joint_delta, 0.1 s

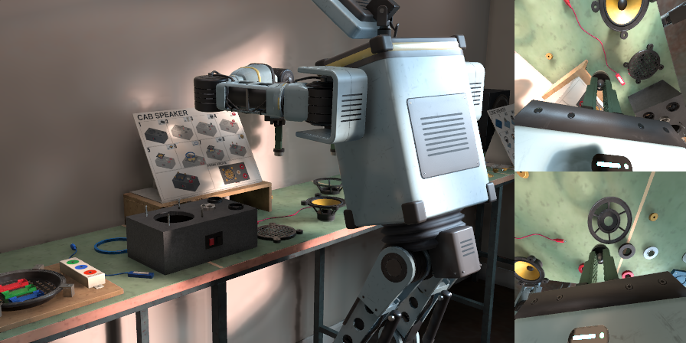R joints 108 46 -93 98 -90 87 -156, 503 -250 187, 0 0 -100, 47 -88 0, 12. L joints 109 28 -86 110 -88 94 -51, 421 81 238, 1 0 -100, -73 68 -1, 12. Torso joints 474. Base. Camera -1070 1298 576, 78 -59 -22, -61 -80 0

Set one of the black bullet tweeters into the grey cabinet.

R500501500502500500502488 L500501500502500500501488 B488532536
